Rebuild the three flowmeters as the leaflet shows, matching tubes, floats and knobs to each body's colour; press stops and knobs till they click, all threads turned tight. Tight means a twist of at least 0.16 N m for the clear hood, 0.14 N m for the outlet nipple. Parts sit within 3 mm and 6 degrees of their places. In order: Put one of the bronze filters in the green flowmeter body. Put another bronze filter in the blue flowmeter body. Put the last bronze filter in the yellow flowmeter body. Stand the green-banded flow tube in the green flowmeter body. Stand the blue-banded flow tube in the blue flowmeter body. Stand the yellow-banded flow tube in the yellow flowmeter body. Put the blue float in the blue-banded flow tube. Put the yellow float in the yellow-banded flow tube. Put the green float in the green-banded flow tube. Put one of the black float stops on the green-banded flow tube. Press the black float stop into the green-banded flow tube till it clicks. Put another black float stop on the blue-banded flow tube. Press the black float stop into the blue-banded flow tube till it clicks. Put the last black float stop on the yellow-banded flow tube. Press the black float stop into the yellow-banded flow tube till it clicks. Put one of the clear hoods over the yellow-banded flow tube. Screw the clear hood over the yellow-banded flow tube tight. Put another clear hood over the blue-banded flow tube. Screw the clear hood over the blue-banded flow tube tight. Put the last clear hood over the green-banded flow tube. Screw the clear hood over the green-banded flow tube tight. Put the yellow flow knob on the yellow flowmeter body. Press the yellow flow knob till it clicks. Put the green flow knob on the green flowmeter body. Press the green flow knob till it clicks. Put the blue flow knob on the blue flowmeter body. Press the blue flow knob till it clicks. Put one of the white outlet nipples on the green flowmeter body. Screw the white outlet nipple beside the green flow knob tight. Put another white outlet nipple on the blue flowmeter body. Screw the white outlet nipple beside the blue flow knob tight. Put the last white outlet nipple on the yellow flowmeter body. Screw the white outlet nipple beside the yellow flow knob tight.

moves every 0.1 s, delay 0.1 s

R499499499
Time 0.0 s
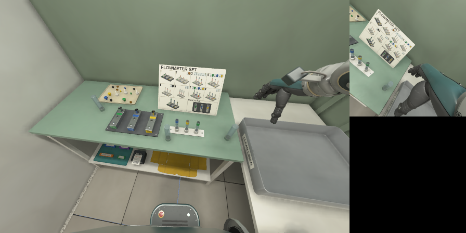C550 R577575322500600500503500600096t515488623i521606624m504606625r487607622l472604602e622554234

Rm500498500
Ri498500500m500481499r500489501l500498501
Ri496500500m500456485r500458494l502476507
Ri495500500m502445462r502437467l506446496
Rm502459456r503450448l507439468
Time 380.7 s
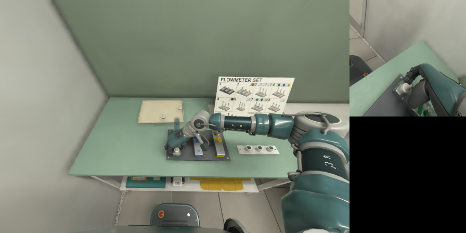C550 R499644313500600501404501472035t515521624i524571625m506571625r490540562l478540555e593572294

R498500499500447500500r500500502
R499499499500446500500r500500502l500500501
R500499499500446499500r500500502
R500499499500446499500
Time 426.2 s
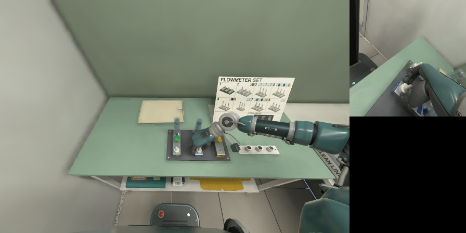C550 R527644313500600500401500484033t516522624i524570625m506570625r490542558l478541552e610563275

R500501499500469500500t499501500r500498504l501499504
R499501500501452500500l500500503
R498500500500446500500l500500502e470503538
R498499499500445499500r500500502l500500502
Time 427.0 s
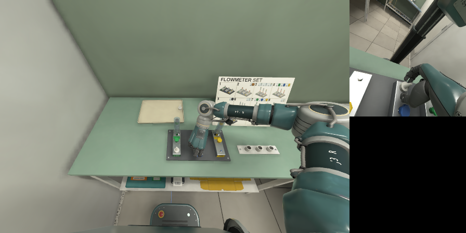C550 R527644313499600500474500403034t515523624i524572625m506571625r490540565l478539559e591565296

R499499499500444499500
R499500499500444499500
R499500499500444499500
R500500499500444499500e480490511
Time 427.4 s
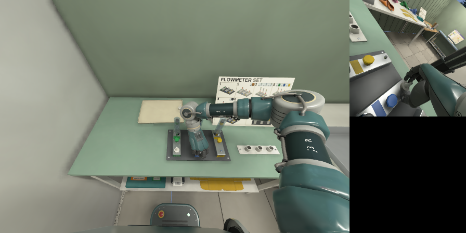C550 R528644313499600500550500414034t515523624i524572625m506571625r490540566l478540559e579562305

R500499499501445499500
R500499499501445499500
R499500499500445500500e491483504
R499500499500445500500t500505500i499496500m501495500
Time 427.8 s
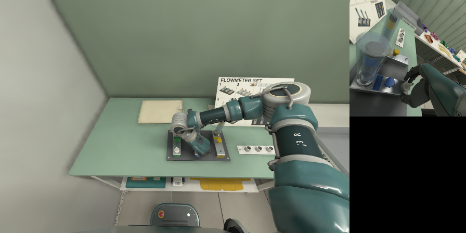C550 R528645313500600500597500475034t515523624i524572625m506571625r490540566l478540559e572559309

R499499499500445500500
R499499498500452500500t500505500i500496500m500495500
R499500498500466499500t500504500i500496500m500495500
R498501499500480499500t500504500i500496500m499500500
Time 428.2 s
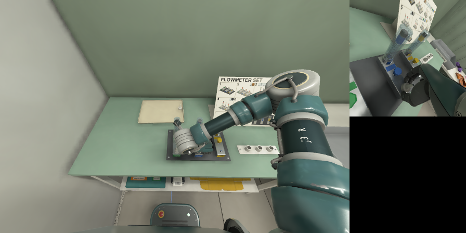C550 R528644313500600499587501549025t515527624i523568625m507567625r490540566l478540559e573551309

R498500500t500499500i500496500m500501500
Ri500496501
Rt500504499i500499500m500497499
Rt501511497i499497498m500494498r500500498l501500498
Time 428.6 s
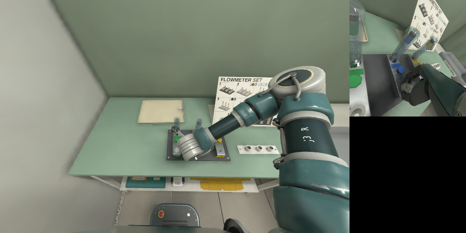C550 R528644313501600499577500564023t515527624i524564626m506567626r490540566l478540559e573549308

Rt501510498i499498498r500500497
R499500499501502500500t501511497i499496498m500494498l501500497
R500500499501520500500r500500497
R500499499500542500500r500500497l500500498
R499499499500555500500t500511497r500500497l500500498
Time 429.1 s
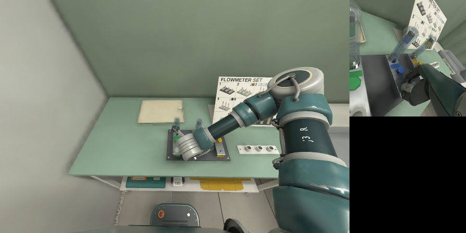C550 R528644313500600500583500555020t515530624i523563625m506565625r490540563l479540557e573551309

R499499499500557500500t500513497i500495499m500493498r500500497l500500498e499516501
R499499499500557500500t501514496i499494499m499492497l500501498
R498499498500557500500m499491497r500501497l500501498
R498499498500557500500l500501498
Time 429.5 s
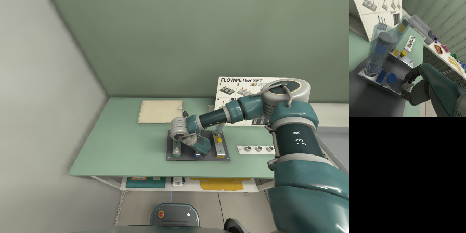C550 R528644313500600500598500479019t515531624i524564625m506566626r490540559l479540554e572558309

R498499498500557500500t500513496i499493498l500501498
R498499498500557501500r499501499e522507488
R497499498500557501500
R497499498501556501500
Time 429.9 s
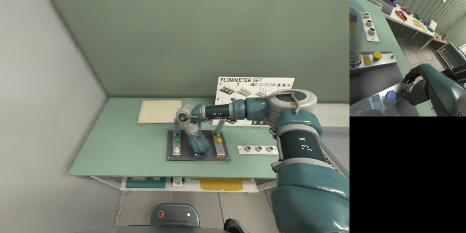C550 R528644313501600500552499414019t516531624i524564625m506565625r490541557l478541552e578563305

R496499498501556500500t498513496r500501499
R496499499500557501500
R496499499500557501500
R497499499501557501500
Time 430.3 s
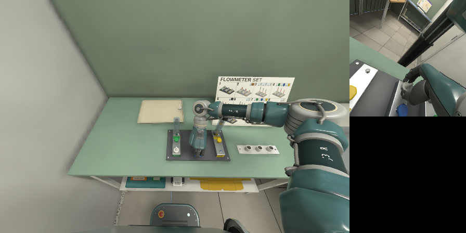C550 R528644313501600499474500404019t517530624i524564625m506564625r490542556l478541551e591565296

R496499499501557500500t498512497i499495499m500495498e536495462
R496499499501558500500t499505499i500498500m500498500
R496499499502555501500t501500500i500501500m500501500
R497499499502537501500t501500499i500502500m500502500
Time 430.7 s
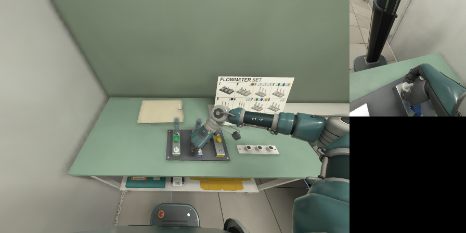C550 R527644313501600499412500453020t516528625i524563625m506563625r490542556l478541551e605564282

R497499499501515501500t501500499i500503500m500504500
Rt502500499i500503500m500504500
Rt502498500i500506500m500506500r500500501l500500501
R499499497t501498500r500500503
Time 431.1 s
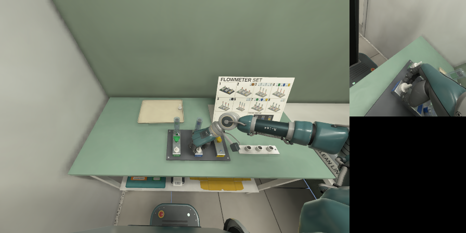C550 R527644314500600499401500485027t515524624i524566625m506566625r490542556l478541551e609563276

R499499497501492500500t500498500r500499503l501498505
R500500498501472500500r500498507l500499503
R499500500500453500500t499500500l501497504
R498500501500445500500r500500504l501498503
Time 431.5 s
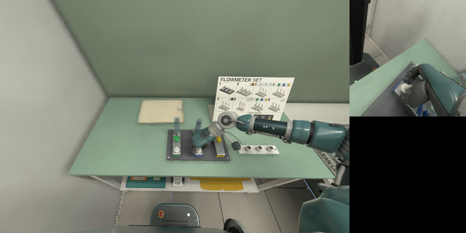C550 R528644313500600500405500469034t516522624i524571625m506571625r490541560l478540555e608564278

R498499500500444500500r500500502l501499503e466501539
R499499499500444499500i499500500m501501500r500500502
R500499499500444499500
R500500499500444499500l500501501
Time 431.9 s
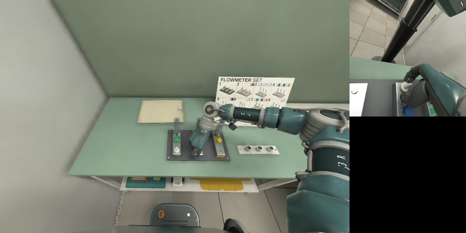C550 R527644313499600500454500411034t515522624i524571625m506571625r490540565l479538558e595566293

R500500499500444499500
R499500499501444499500e467492523
R499499500501444499500
R500499500500444499500
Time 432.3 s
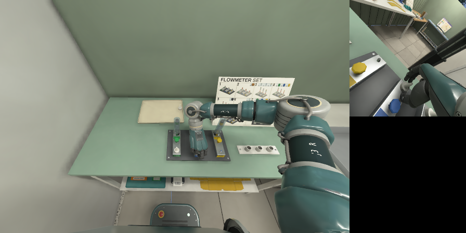C550 R528644313499600500530500405034t515522624i523571625m507572625r490540566l479539559e582564303

R500499499500444499500
R499500499500445499500
R499499499501445500500e488486506
R499499499500445500500
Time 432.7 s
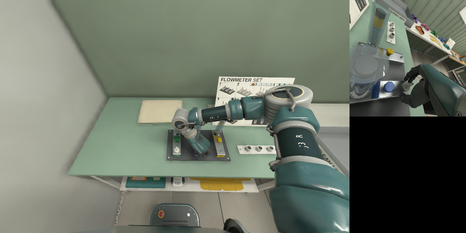C550 R528644313500600500589500455034t515522624i523571625m507572625r490540566l479539559e574561308

R499499499500445499500t500504500i500496500m500496500
R499501499500445499500t500505500i500495500
R499500499501451500500i500495500m500496500
R499500499500464500500t500504500i500495500m500496500
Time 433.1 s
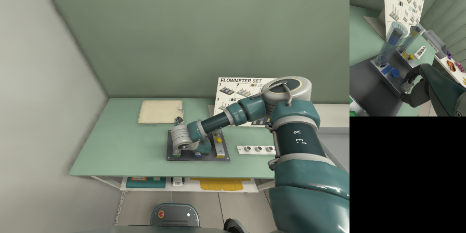C550 R528645313500600499595500532028t515525624i523568625m507569625r490540566l479539559e572555309

R499500499500479500500t500504500i500495500m500496500
R499499499500491500500t500504500i500495500m500495500
Rt500501500i500499500m499500500
Rt500507498i500497499m499497499r500500499l500500499
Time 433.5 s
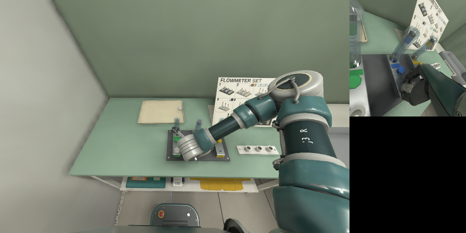C550 R528645313500600500577500564021t516528625i524564626m507565625r490540566l479539559e574552308

Rt500513496i499494498m500495497r500500497l500500497
R499500499501508500500t501516495i499493497m500493497e497502501
R499500500501529500500r500500497l501501497
R499499500500548500500t500515496i499492498m500492498r500500497l501501498
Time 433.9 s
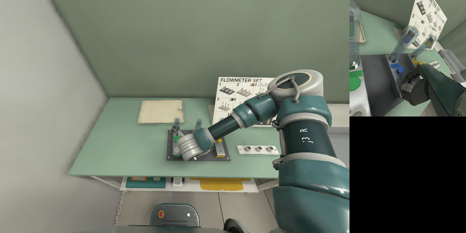C550 R528644313500600500582500557019t516530624i524563625m506565625r490540563l479539557e574550308

R499499499500557500500l501501498e496517503
R499499499500557500500m500491497r500500497l500500498
R498499498500557500500
R498500498500557500500r500501497l500500498
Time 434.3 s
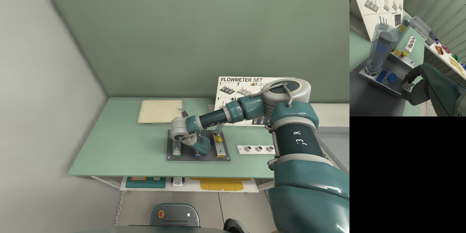C550 R528644313500600500598500482019t515531624i524563626m507566626r490540560l479540554e572557309

R498500498500557500500
R498499498500557501500
R497499498500557501500t501514496r500501498l500501499e524508486
R497499498500557501500
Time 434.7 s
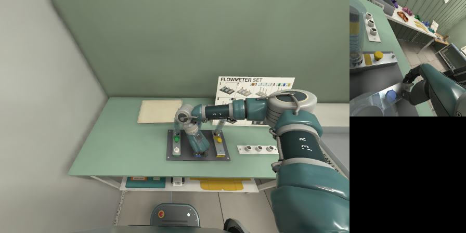C550 R528644313501600500554500416019t516530624i525563626m507566626r490541558l479540552e577564306

R496499499500557501500
R496499499501557501500r499501499l500501499
R496499499501557501500
R496499499501557501500e537499467
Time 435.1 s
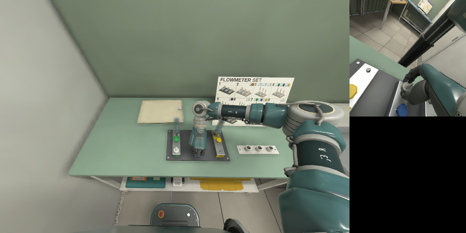C550 R528645313501600499476500403019t518530624i525563626m507565625r490542556l478542551e589567298

R496499499501557501500
R496499500501557501500t499509497i499495498m499496498
R496499500501557501500t500502500i500499500m500499500
R496499500501549501500t500501500i500502500m500502500
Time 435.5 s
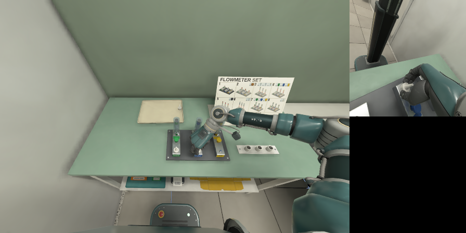C550 R528645313501600499413500451020t518528625i525562625m507563625r490542556l478542551e603566284

R496499500502528501500t500500499i500503500m500503500
Rt500500499i500503500m500504500
R498500499501501500500t500500499i500503500m500503500
R499499498t499498499i500507500m500506500r500499502l500498502
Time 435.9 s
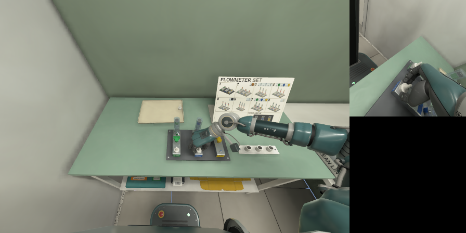C550 R527644313500600500401500484027t518524625i525565625m507567625r490542556l478542551e610565275

Rt498498500i499506500m500504501r500499503l500499503
R499499498500499500500t497498500m500503500r500498507l500499504
R499500499500484500500t498499500l501498504
R500501499500463499500t499501500r500500504l501498504
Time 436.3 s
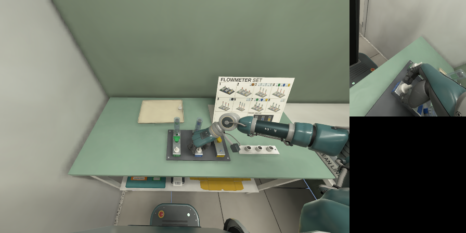C550 R527644313500600500402500483035t516521624i524571625m507571625r490540561l478541554e610565275

R499500500500449500500r500500502l501499504e474502536
R499500500500445500500r500500502l500500502
R499499500500444500500r500500502l500500502
R499499498500444499500r500500502
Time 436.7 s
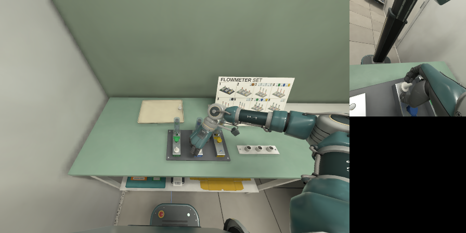C550 R528645313500600500436500423034t515522624i524572626m507572625r490540564l478539558e601566287

R499499499500444499500
R500500499500444499500
R500500499500444499500e467495524
R500499499500444499500
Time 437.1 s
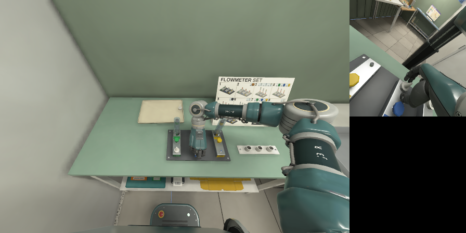C550 R528645313499600500509500400034t515522624i524572626m507572625r490540566l478539560e587566299

R499499499501444499500
R499500500501444500500
R500500499500444499500e481489511
R500499499500445499500
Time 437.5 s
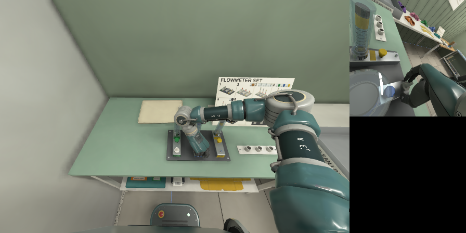C550 R528645313499600500578501437034t515522624i524572626m507572625r490540566l478539560e577564306

R499499499501445499500
R499499499501445500500t500501500i500498500e494482503
R499500499500445500500t500505500i500495500m500496500
R499500499500446499500i500495500
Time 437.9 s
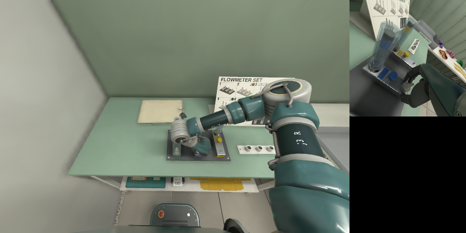C550 R528644313499600500599500511033t515523624i524570626m507572625r490540566l478539560e572558309

R499500498500456499500t500505500i500494500m500496500
R499500499500470500500t500504500i500494500m500496500
R499500499500485500500t500504500i500494500m500496500
R499500499500494500500t499500500i500494500m500501500
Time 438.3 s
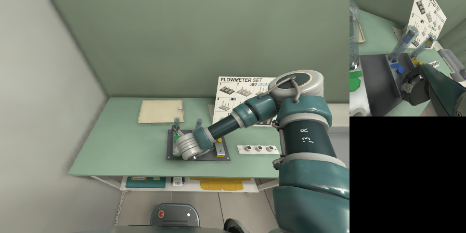C550 R528644313500600500578500562022t516528625i524564626m507566625r490540566l478539560e574551308

Rt500505499i499497499m500499500
Rt500511497i499495498m499496499r500500497l501501498
Rt501514496i499494497m499494498
Rt500511497i499494498m500496498r500500497l501501497
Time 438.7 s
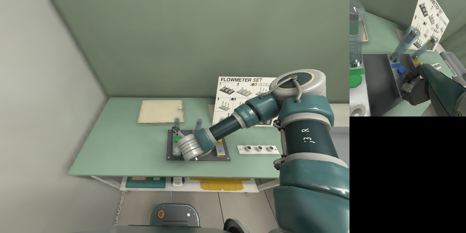C550 R528644313500600500577500564020t516529624i524563626m506566625r490540564l479539558e574551308

R499499499500507500500t500511497i499493498m500494498r500500497
R500499499501527500500l500500498
R499500500501547500500t501512497r500500497l500500498
R499500499500556500500l500500498e494518503
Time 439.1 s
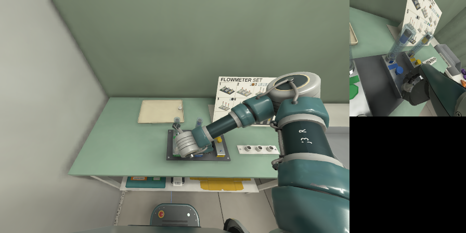C550 R528644313500600500590500543019t515530624i524562625m506566625r490540561l479540556e574553308

R499499499499557500500t502514496i498492498m500493498r500501497l500501498
R499499498500557500500t503516495i498491497m500492497l500501498
R498499498500557500500r500501497l500501498
R498499498500557500500t502515496i498490497r500501498l500501498
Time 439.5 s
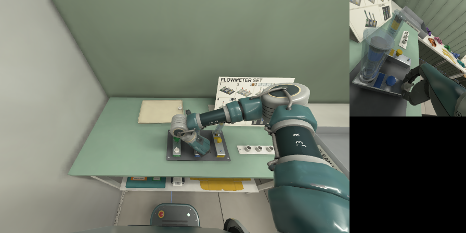C550 R528645313500600500593500464019t515531624i524563626m507566625r490541558l478541553e573560308

R498499498500557500500
R497499498500557501500
R497499498500557501500r500501499e526505484
R497499498500557501500
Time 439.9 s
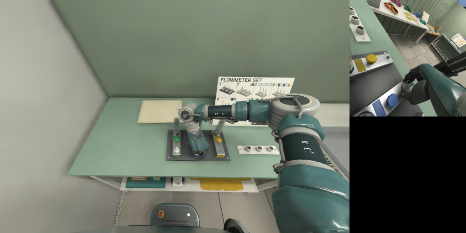C550 R528645313501600500538500407019t517531624i524563626m507566625r490542557l478542551e580566304

R497499499501557501500
R496499499501557501500
R496499499501557501500
R496499499501557501500
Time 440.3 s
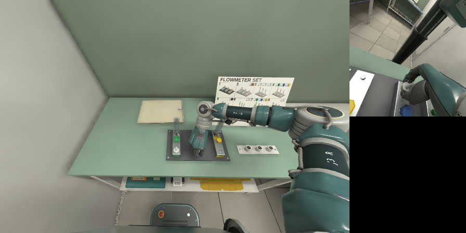C550 R528645313501600499458500409019t517530625i524563626m507565625r490542556l478542551e592567295

R496499499501557501500t499510497i499493498m500496499
R496499500501557501500t500503500i500499500m500499500e532493460
R496499500501550501500t500501500i500501500m500501500
R496498500501530501500t500500499i500503500m500502500
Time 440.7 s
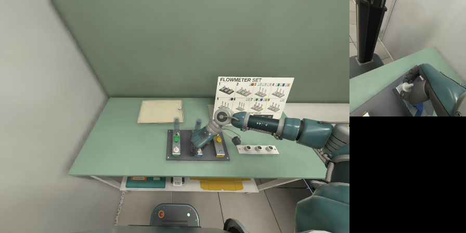C550 R527645313501600499405500467021t517527625i525563626m507564625r490542556l478542551e606567280

Rt500500499i500503500m500504500
Rt501501499i500503500m500504500
R499500498501500500500t500497499i500508500m500507500r500499502l500499501
Rt499498499i499506499m500504500r500497503l501498505
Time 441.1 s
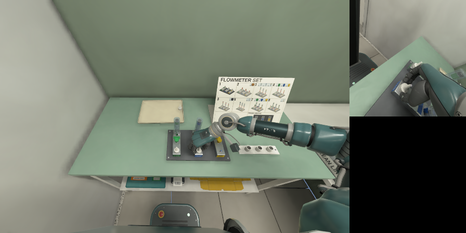C550 R527645313500600499401500484029t517523625i524566626m507568625r490542556l478542551e610565275

Rt498498499r500498506l500499503
R499500499500493500500t498500500r500499504l501498503
R499500499500473499500r500500503l501498503
R499500500500455499500r500500502
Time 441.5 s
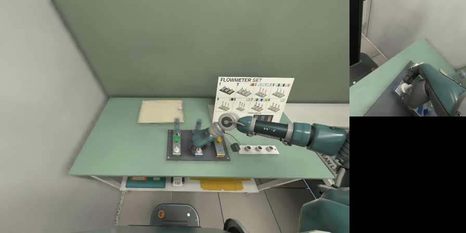C550 R527645313500600500403500477035t515522624i524572625m507571625r490540561l478539555e610565275

R498500500500446500500r500500502l500500502
R499499499500444500500r500500502
R499499498500444500500r500500502l500500501e466500536
R499499499500444500500r500500502l500500502
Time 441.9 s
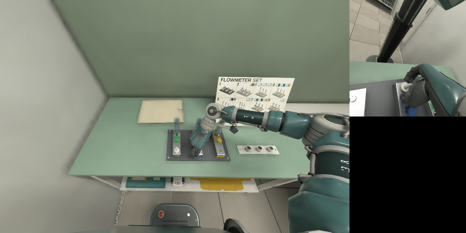C550 R528645313500600500444500417034t515522624i524572625m507571625r490540564l479539558e599568288

R500500499500444499500
R500500499500444499500
R500499500500444499500e468492523
R499499499500444499500
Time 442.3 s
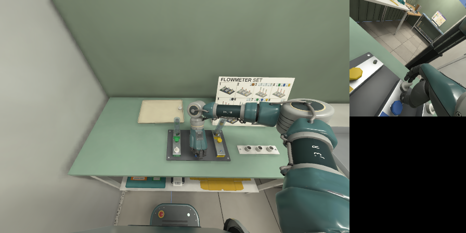C550 R528645313499600500519500402034t515522624i524572625m507571625r490540566l478539560e586567300

R499500499501444499500
R500500499501444499500
R500499500500445499500
R499499500500445499500e488487507
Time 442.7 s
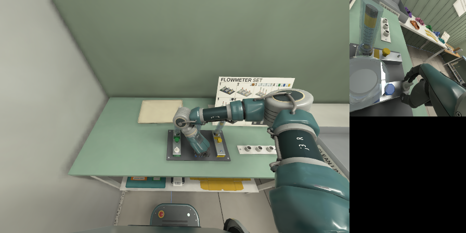C550 R528645313499600500584501445034t515522624i524572625m507571625r490540566l478539560e576564307

R499500499500445499500
R499500499501445500500t500504500i500497500m500497500
R499500498500445500500t500505500m500496500e502481500
R500499498500450500500i500496500
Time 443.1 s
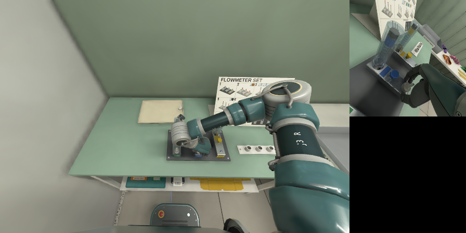C550 R528645313500600500598500521031t515524624i524570625m507570625r490540566l478539560e573558309

R499499499500463500500t500504500i500496500m500496500
R499501499501477500500t500504500m500496500
Rt500504500i500496500m500496500
R499500499500497500500t500499500m500501500
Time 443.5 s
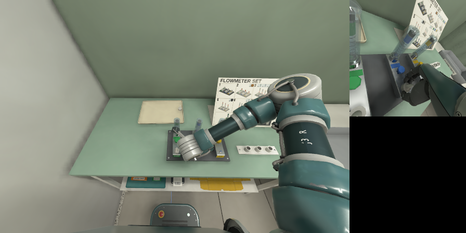C550 R528646313500600500577500563023t515528624i524566625m507566625r490540566l478539560e575553308

Ri500496500
Ri500496500
R499500499500507499500t500503499i500501500m500499500
R499500499500527499500t500508498i500499499m499497499r500501499l500501499
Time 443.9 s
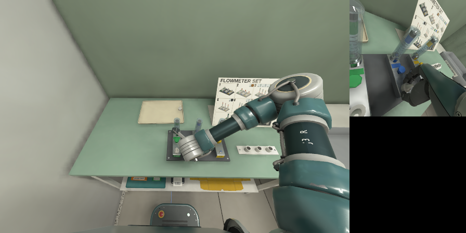C550 R528646313500600500577500564023t515527624i524563625m507567625r490540566l478539560e575553308

R499500499501545500500t500508498i499498499r500500497l501500497
R499499499501551500500t501507499m500497499l501501497
R499499499500549500500t502507499i499496499m500496499r500500497
R499499499500545500500t502509498i499495498m500495498r500500497l501500497
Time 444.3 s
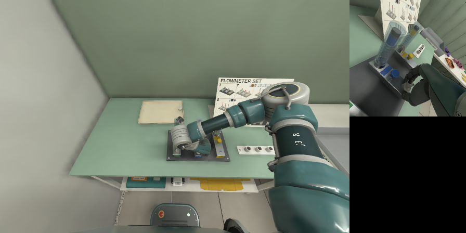C550 R528646313500600500600500509021t515530624i524564625m506566625r490540563l479539557e573560308

R498500498500542500500t502510497i499493498m500493498l500500498e503509498
R498499498500540500500r500500497l500500498
R498499499500540500500t500508498i499494499r500500497l500500498
R498499499500541501500t500510498i499493498l500501498
